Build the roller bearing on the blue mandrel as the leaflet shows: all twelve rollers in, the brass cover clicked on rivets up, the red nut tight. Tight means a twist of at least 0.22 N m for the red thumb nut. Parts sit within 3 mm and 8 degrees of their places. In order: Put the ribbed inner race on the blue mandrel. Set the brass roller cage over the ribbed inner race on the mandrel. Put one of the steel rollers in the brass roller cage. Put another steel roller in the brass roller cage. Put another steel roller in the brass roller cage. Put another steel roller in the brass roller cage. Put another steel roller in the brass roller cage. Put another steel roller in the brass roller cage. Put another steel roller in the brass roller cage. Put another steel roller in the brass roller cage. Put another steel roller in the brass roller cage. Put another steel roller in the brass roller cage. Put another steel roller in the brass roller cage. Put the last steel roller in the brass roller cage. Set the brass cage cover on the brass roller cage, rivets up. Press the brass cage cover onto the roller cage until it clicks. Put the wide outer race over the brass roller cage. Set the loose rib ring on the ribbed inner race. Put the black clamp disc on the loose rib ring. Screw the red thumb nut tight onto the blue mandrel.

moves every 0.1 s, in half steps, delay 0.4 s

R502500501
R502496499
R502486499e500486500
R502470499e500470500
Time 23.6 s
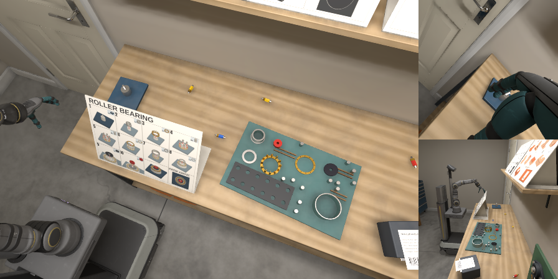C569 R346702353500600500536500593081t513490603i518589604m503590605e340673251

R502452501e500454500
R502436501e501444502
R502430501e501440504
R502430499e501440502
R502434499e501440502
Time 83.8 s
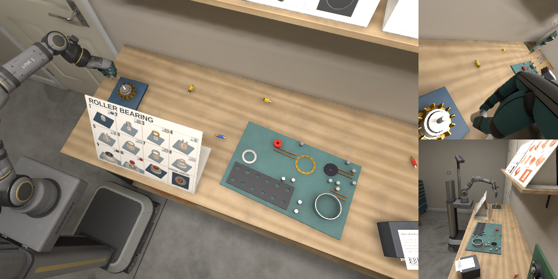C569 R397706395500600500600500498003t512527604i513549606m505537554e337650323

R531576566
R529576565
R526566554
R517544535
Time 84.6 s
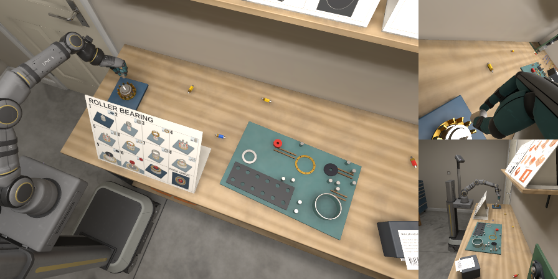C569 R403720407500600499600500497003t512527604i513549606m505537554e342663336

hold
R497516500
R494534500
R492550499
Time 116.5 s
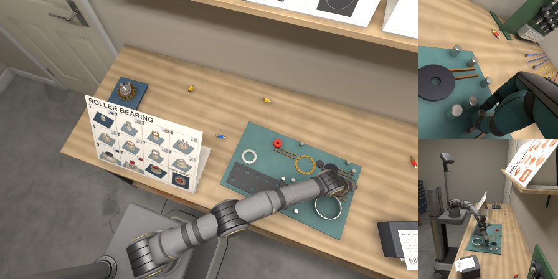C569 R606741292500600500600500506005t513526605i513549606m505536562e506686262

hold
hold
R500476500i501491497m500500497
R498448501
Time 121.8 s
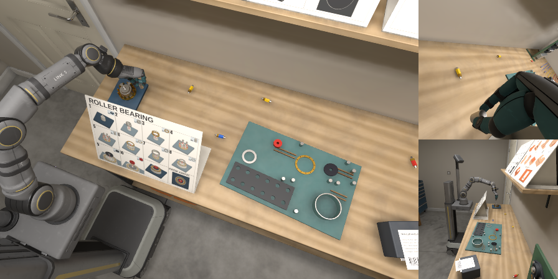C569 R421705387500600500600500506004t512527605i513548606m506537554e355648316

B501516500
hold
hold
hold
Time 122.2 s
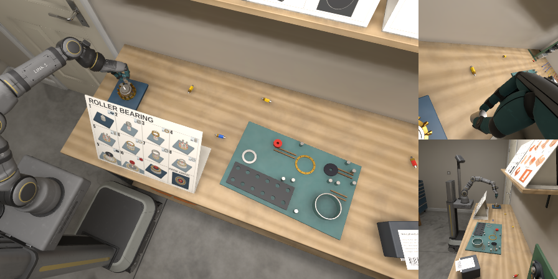C569 R408705392500600500600500506004t512527605i513548606m506537554e342648322

hold
hold
R488512505
R481526508
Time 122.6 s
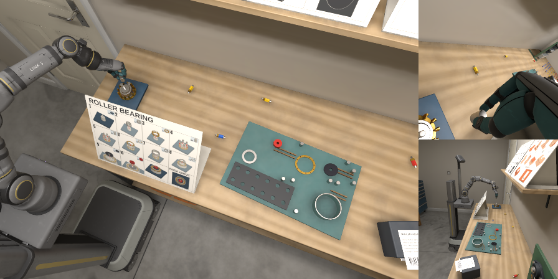C569 R407705393500600500600500506004t512527605i513548606m506537554e340648322

R479544510
R485558507
R493568504
R497572500
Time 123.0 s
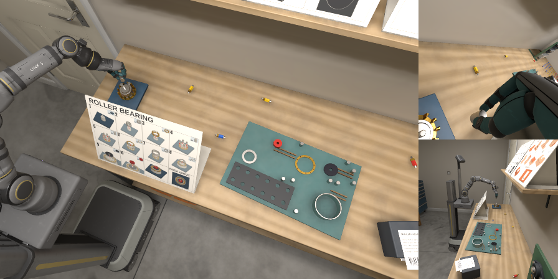C569 R406707393500600500600500506004t512527605i513548606m506537554e340648323

R500574500
R502572499
R502570499
R502562499
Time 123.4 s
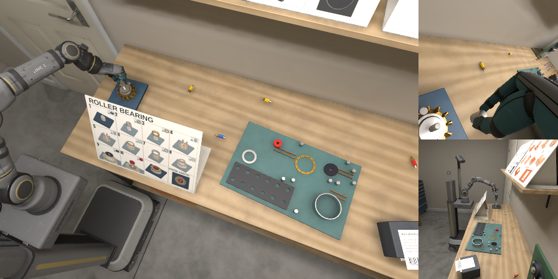C569 R404716394500600500600500506004t512527605i513548606m506537554e339649325

R502544499
hold
hold
hold
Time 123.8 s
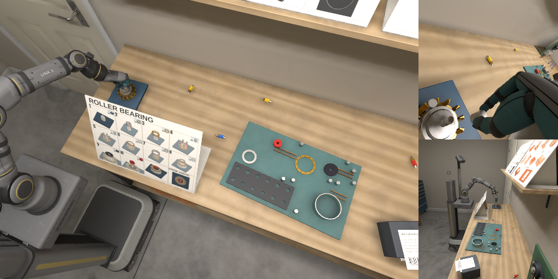C569 R404727394500600500600500506004t512527605i513548606m506537554e339652328

R500500500
hold
R500500500
R501506502500500497500
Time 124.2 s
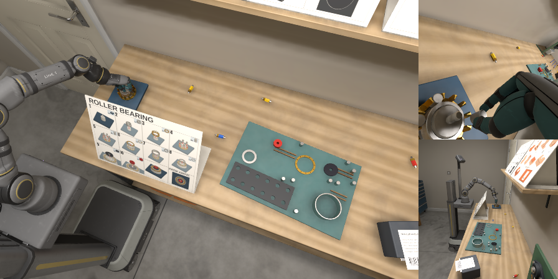C569 R404730394500600500600500506004t512527605i513548606m506537554e340652329

R501514502
R501522502502500496500
R501524502
R501524502
R501522502
R502516499
R502510499
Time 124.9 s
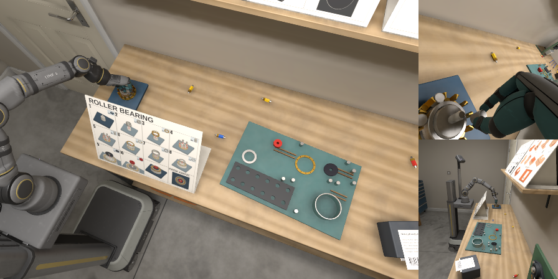C569 R404732394501600500600499506004t512527605i513548606m506537554e339653330

Rt502509498
hold
hold
Rt501504499i501496499
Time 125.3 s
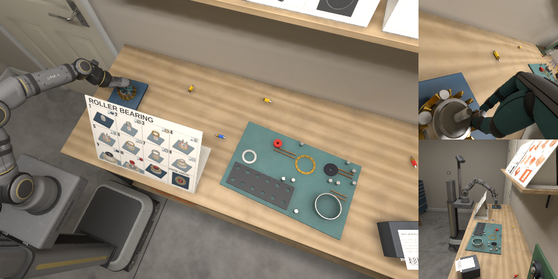C569 R404735394502600500600498506004t512527605i513548606m506537554e339654331

Rt499500500i500499500
R501498502t500499500i500501500
R500492500t500498500i500501500
R500472500t500497500i500502500
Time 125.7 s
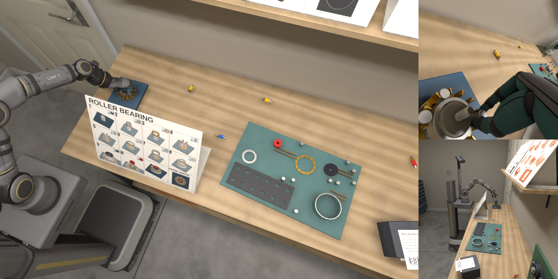C569 R404735394502600501600498506004t512527605i513548606m506537554e339654331

R503442497t500497500i499503500
R515406493500502500500t500494499i499508499m500500502
R531378481498504501500t501497500m500501503
R567374461m500500504
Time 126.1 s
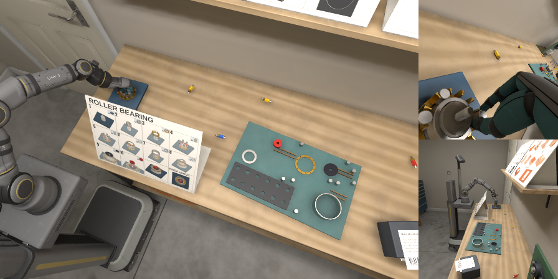C569 R404735394502600501600498506007t512525605i513550606m506537554e339654330

R600386438498504504500i500502500m500500503
R622410424500504503500t500501500m500498504
R628430419500504503500m500499504
R612450430
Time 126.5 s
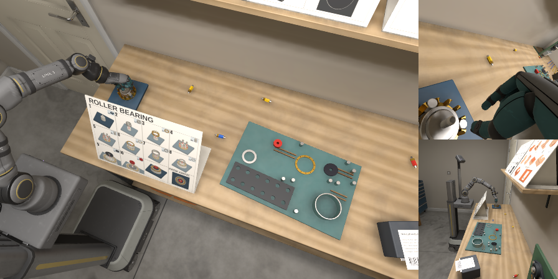C569 R407722393502600500600498505015t512520605i512557605m506538556e340650325

R589464444
R557478465500502500500
hold
hold
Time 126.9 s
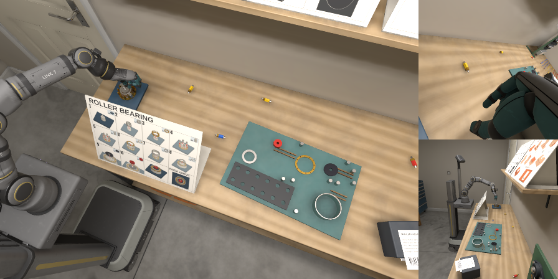C569 R423708383500600500600500503014t512521605i513558605m506536561e346649321

R505498496
hold
hold
hold
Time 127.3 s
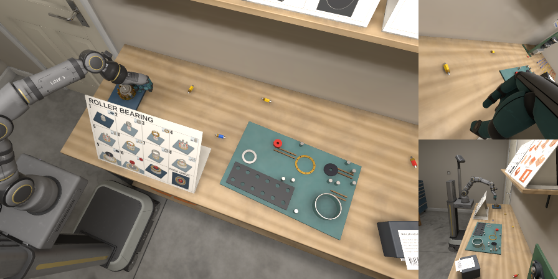C569 R432704377500600500600500502014t512521605i513558605m506536562e349649320

B500496500
B500489500
B500479500
B499470501
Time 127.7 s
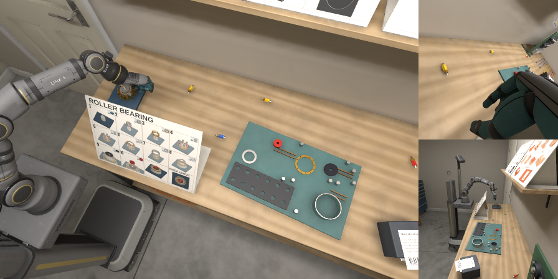C569 R433704376500600500600500502014t512521605i513558605m506536562e349649320

B499461501
B499454501
B499447500
B499441501
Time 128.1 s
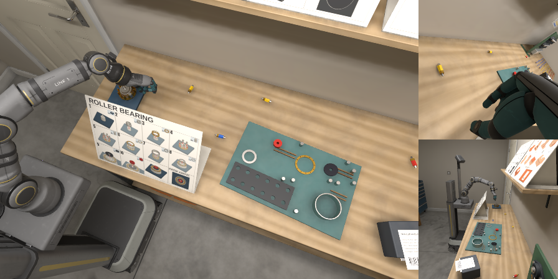C569 R439704374500600500600500502014t512521605i513558605m506536562e356649317

B499435501
B499430501
B498426501
B498424501
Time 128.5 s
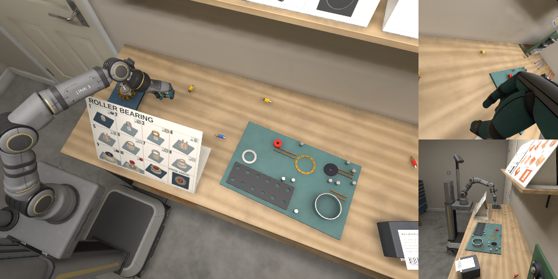C569 R457704366500600500600500502014t512521605i513558605m506536562e375649309

B498423501
B499423501
B499423501
B499425501
